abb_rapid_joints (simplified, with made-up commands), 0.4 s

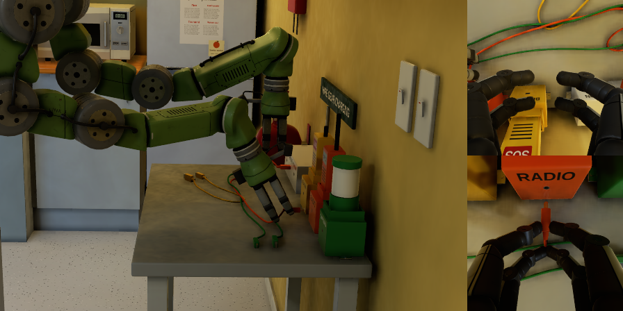R joints -29 -15 78 31 8 -80 145, 583 14 35, 50 1 -87, 0 -100 -1, 4, tips 19 -9 145, 18 11 145, -18 5 147, -18 -4 146. L joints -2 13 55 48 67 -157 -27, 581 183 131, 0 0 -100, 10 99 0, 24, tips 18 20 131, 18 -20 131, -18 -20 131, -18 20 131. Torso joints 740. Base. Camera 353 -1448 552, 8 96 -26, 100 -7 3
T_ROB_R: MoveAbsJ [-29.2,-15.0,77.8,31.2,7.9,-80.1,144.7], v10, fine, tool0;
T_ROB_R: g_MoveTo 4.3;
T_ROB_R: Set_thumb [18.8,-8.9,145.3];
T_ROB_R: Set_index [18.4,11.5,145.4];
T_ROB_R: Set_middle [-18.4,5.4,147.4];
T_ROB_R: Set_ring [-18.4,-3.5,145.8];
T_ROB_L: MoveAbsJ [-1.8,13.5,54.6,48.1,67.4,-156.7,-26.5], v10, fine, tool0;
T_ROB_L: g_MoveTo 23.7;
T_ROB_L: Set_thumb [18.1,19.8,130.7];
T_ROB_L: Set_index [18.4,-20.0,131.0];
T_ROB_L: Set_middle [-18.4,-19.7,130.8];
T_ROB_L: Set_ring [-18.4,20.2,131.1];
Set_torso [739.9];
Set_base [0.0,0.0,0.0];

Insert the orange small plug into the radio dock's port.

T_ROB_R: MoveAbsJ [-29.0,-13.5,77.0,30.4,8.0,-80.2,144.4], v20, fine, tool0;
T_ROB_R: g_MoveTo 0.0;
T_ROB_R: Set_thumb [18.6,29.8,115.5];
T_ROB_R: Set_index [18.4,-39.5,99.0];
T_ROB_R: Set_middle [-18.4,-46.3,93.1];
T_ROB_R: Set_ring [-18.4,46.4,94.1];
T_ROB_L: MoveAbsJ [-1.8,13.5,54.6,48.0,67.5,-156.7,-26.5], v10, fine, tool0;
T_ROB_L: g_MoveTo 23.8;
T_ROB_L: Set_thumb [18.0,20.0,130.6];
T_ROB_L: Set_index [18.4,-19.6,130.4];
T_ROB_L: Set_middle [-18.4,-19.9,130.7];
T_ROB_L: Set_ring [-18.4,19.5,130.7];
